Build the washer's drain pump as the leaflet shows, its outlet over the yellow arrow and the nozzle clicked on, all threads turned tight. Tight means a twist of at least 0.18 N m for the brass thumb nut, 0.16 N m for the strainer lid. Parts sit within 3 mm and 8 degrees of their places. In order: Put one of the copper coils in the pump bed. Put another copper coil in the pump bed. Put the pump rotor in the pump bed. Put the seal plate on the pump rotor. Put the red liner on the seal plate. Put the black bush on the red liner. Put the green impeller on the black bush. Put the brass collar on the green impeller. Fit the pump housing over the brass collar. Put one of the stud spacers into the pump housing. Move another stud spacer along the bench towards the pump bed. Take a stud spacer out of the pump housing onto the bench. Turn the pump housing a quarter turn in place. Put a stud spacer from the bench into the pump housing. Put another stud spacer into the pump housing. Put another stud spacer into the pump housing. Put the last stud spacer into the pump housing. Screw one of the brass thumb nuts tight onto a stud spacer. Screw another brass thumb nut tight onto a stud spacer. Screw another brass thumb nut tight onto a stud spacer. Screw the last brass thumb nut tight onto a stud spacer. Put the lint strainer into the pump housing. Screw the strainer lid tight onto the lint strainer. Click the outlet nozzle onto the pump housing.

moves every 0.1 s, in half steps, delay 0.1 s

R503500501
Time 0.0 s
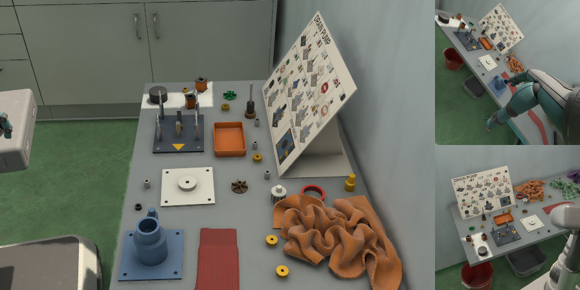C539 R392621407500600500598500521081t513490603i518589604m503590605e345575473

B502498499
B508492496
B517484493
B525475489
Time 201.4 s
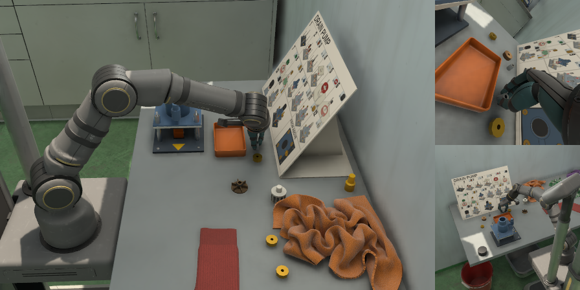C539 R522696491500600500531500595008t513529604i517550605m503549605e444626448

R500490500t501507498
R500474500
R493450506500502500500
R485430516500504500500
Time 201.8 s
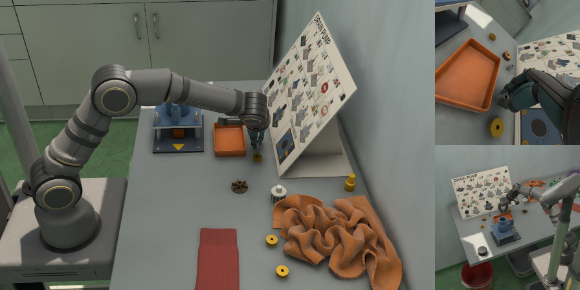C539 R522695491500600500531500595007t513529604i517549605m503549605e444626448

R469420535500512500500
R450424555500522500500
R432434574500530500500
R423446586500534500500
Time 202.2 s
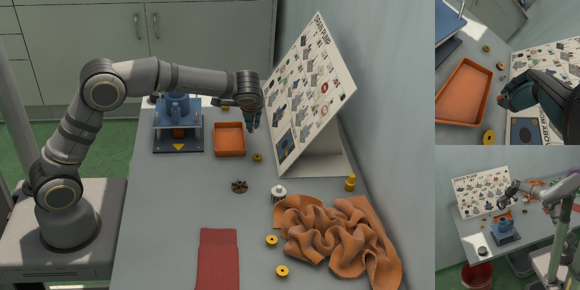C539 R517683496500600500536500593007t513529604i517549605m503549605e437622449

R419454590500534500500t500508498i500495499
R418458592500534500500t501509497i500494498m501497498
R415460589500532500500
R411460587502532501500t501510497i500493498m501496498
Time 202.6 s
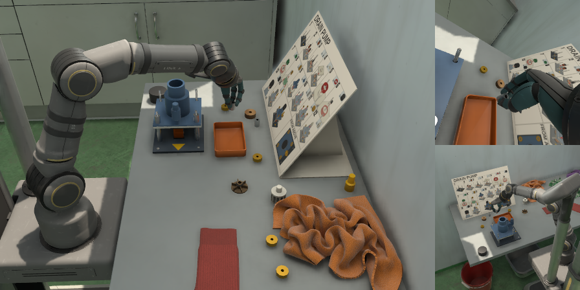C539 R504675511500600500554500584007t513529604i518549605m503549605e425616449

R407460582502532501500
R403458576502534501500
R398458561500538500500
R394460544500542500500
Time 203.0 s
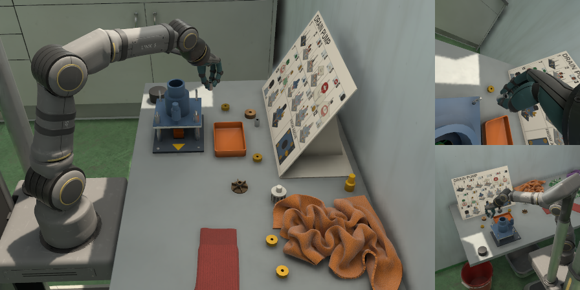C539 R489668526500600500569500573007t513530604i519549605m504549605e417615450

R392462517500544500500
R392468491502542501500
R395480471502540501500
R405496462500536500500
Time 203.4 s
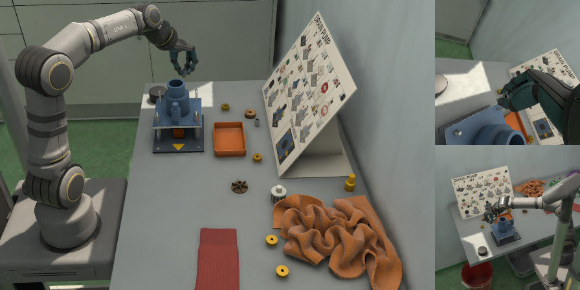C539 R470662531500600500584500554007t513530604i519549605m504549605e411613446

R425514466500528500500
R451528476500518500500
R474532485t501508498i499495498
R490528494t501506498i499496499m500497499
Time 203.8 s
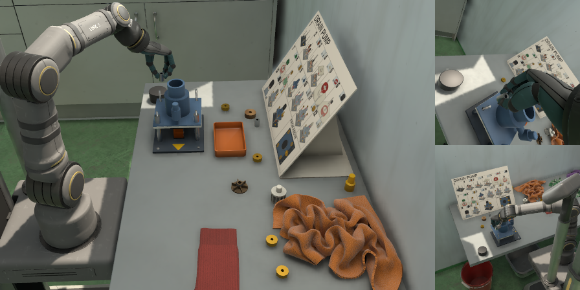C539 R456663526501600500592499539007t513530604i519549605m504549605e407612438

R497518497t501507498
R501512498
hold
hold
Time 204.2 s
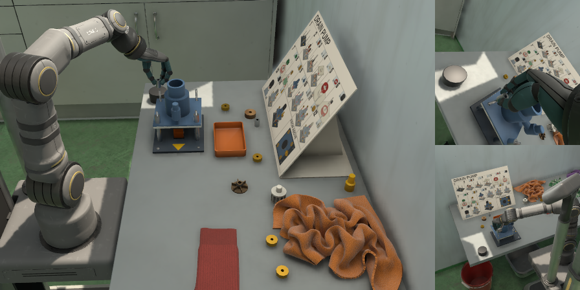C539 R455667525501600500593499538007t513529604i518549606m504549605e407612438

hold
hold
R503502499502500501500
R501504496503500499500
R501506496505500498500
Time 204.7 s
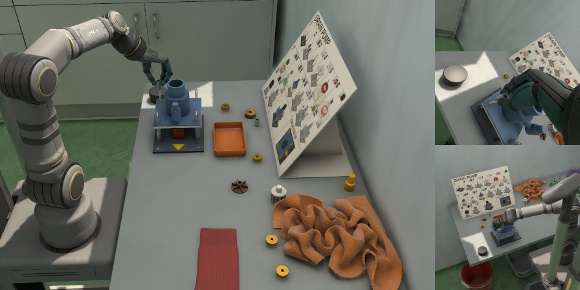C539 R455668525500600501593500538007t513529604i518549606m504549605e407612438

R501506496506500496500
R501508496
R501510496
R501512496
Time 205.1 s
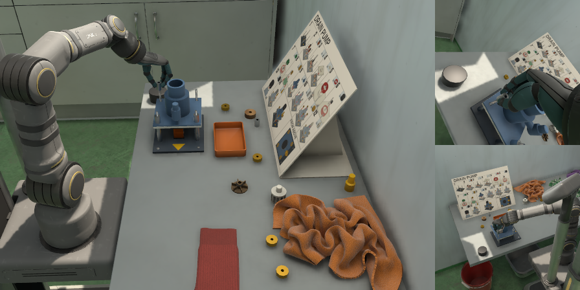C539 R455669525502600503593497538007t513529604i518549606m504549605e407612437

R503516499
R503524499
R503532499
R501534498
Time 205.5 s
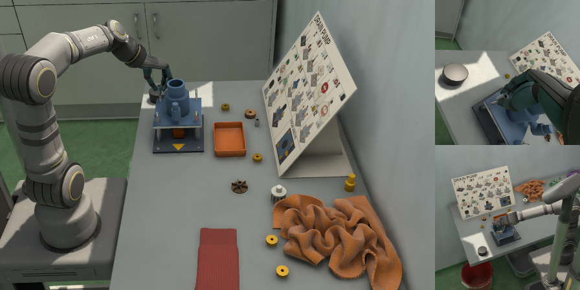C539 R455672525502600503593497538007t513529604i518549606m504549605e407612437

R501532498
R501526498
R501520498
R501512498
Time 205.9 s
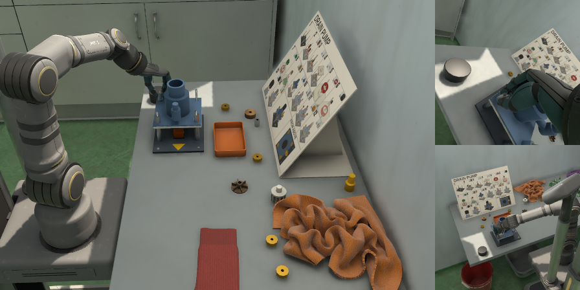C539 R455678525502600503593497538007t513529604i518549606m504549605e407612438

hold
hold
hold
R503498499t501503499i500498499m500498499
R503496499t499500500i500499500m500499500
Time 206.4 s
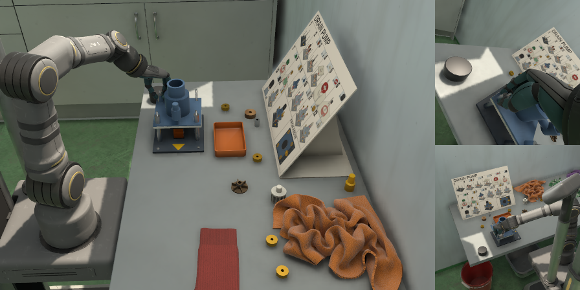C539 R455679525502600503593497538007t513529604i518549606m504549605e407612438

R503494499t500499500i500501500m500501500
R501490498t500499500i500502500m500502500
R501474498t500498500i500503500m500503500
R503456497t500497500i500503500m500503500
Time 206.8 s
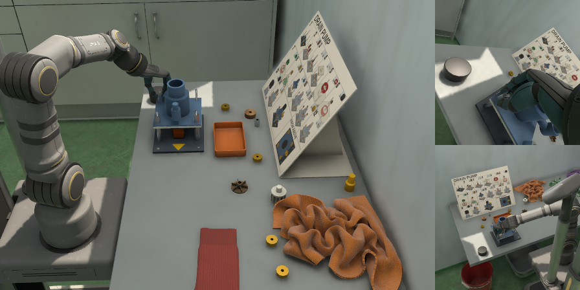C539 R455678525502600503593497538011t513527604i518551606m504550605e407612438

R517430496t500495500i500506500m500506500
R530418495500502500500t500499500i500502500m500502500
R548428493500516500500t500495500i499506500m500506500
R562454490499530502500
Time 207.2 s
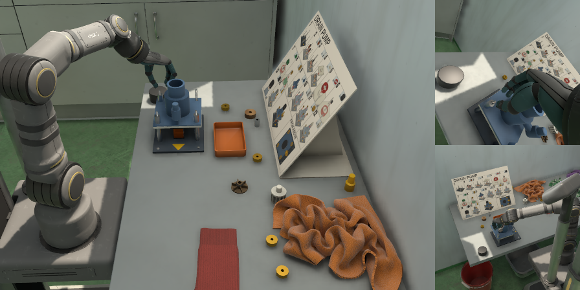C539 R458666524502600503593497537019t513524604i518556606m504555605e407612437

R579484491499540502500t500496500
R592504489499544502500
R602518487498546499500
R607524486498546499500t500499500e530516572
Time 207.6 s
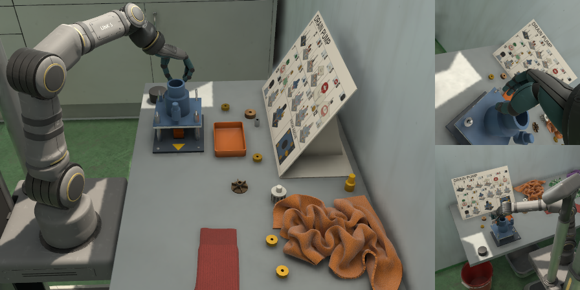C539 R471663523502600502599498515027t513520604i517560606m504559605e410612443

R609528485500548500500
R608528487500546500500
R609528485500546500500
R609528485499546502500
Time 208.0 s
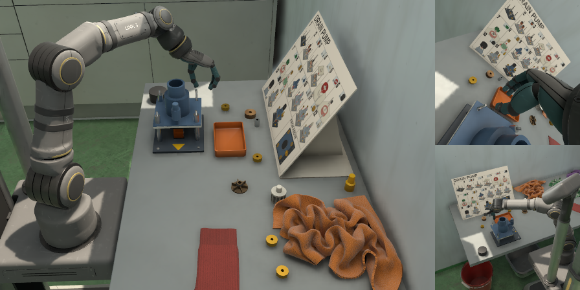C539 R489668521502600501599499488028t512519604i517560606m504559605e415616455

R609528485499546502500
R609530485500546500500
R611532486500546500500
R609536485500544500500
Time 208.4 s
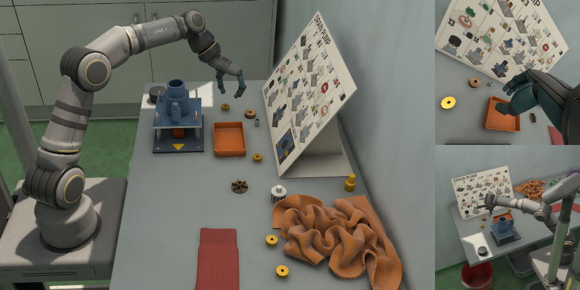C539 R507673519501600500592499461028t512519604i517560606m504559605e425624468

R596542486500540500500
R575546489500534500500
R548546493502524501500
R527544496
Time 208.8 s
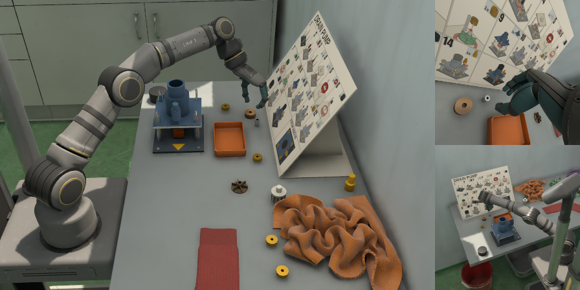C539 R523680517500600499581500441028t512519604i517560606m504559605e440641477

R512534496
R505524498
R503514499
hold
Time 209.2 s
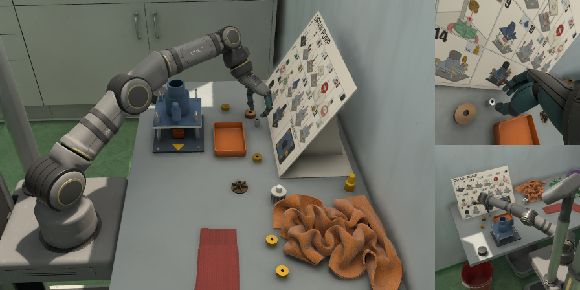C539 R525686516500600500579500438028t512519604i517560606m504559605e444647478

hold
hold
hold
R498514499
R497528503
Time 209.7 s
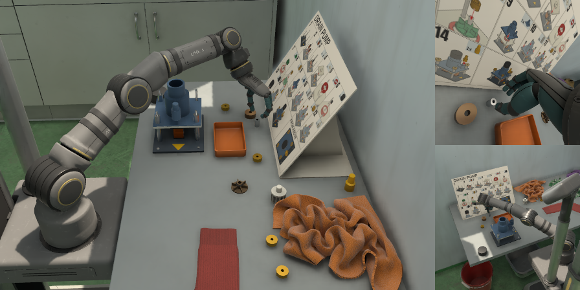C539 R525687517500600500579500438028t512519604i517560606m504559605e444647478

R497538503
R497538503t500503500i500495499m500497500
R498534499t500508500i500493499m500492500
R498528499t500510500i500494500m500490500
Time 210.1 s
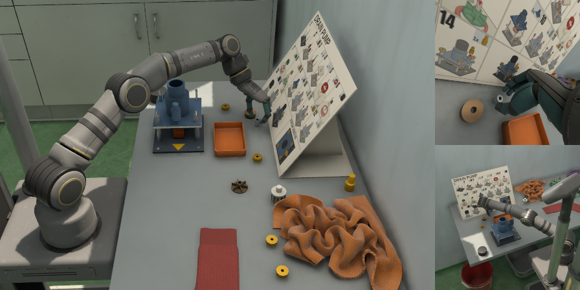C539 R525693517500600500579500438024t512521604i517557605m504558605e443647479

R501518498t500504500i500496500m500495500
Rt500504500i500496500m500496500
Rt500501500i500499500m500499500
Rt501505498i500497499m500498499
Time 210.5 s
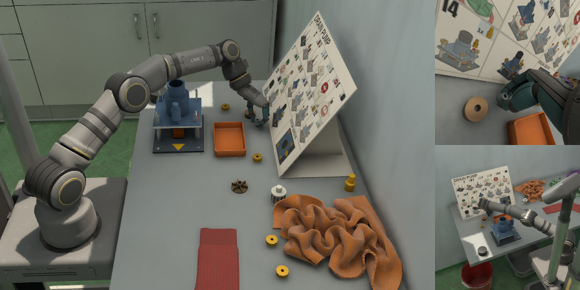C539 R525696517500600500579500438011t512527605i517552605m504550605e443647480

Rt501509497i500495498m500497498
Rt501510497i500493498
hold
hold
